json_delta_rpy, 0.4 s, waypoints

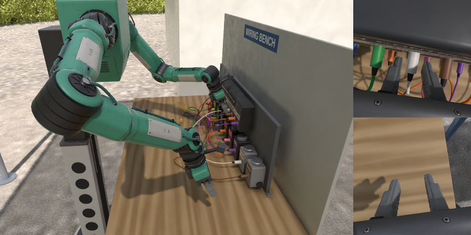R 430 -454 174, 42 0 -91, 0 -100 0, 36. L 607 96 207, 42 1 -91, 1 -100 -1, 29. Base. Camera 280 -1105 755, 6 90 -44, 100 -7 -2

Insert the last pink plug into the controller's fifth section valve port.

{"right": {"position": {"x": 0.3, "y": 0.0, "z": 0.0}}, "left": {"position": {"x": -8.6, "y": 0.4, "z": 11.1}, "rotation": {"roll": 0.0, "pitch": -0.1, "yaw": 0.0}, "grip": 0.33}, "base": {"forward": -0.1, "left": 0.0, "turn_left": 0.0}}
